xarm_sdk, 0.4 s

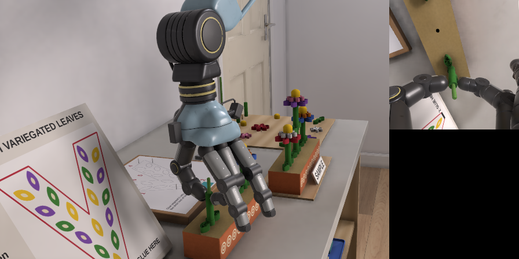R 491 738 97, -6 2 -100, -94 34 6, 14, tips 0 -22 158, 30 100 174, 0 15 160, -30 100 173. Camera 167 1375 442, 46 -84 -29, -89 -46 -7
arm.set_servo_cartesian([491.2, 738.3, 96.6, 176.3, -0.3, -109.6])
arm.set_gripper_position(78)
arm.move_thumb(0.0, -21.9, 157.7)
arm.move_index(30.3, 100.0, 173.7)
arm.move_middle(0.0, 15.5, 160.3)
arm.move_ring(-30.3, 99.6, 173.4)

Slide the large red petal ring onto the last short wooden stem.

arm.set_servo_cartesian([501.3, 719.4, 161.7, 176.4, -0.1, -111.6])
arm.set_gripper_position(258)
arm.move_thumb(0.0, -38.0, 160.2)
arm.move_index(30.3, 122.3, 158.6)
arm.move_middle(0.0, 33.8, 160.8)
arm.move_ring(-30.3, 123.1, 158.4)
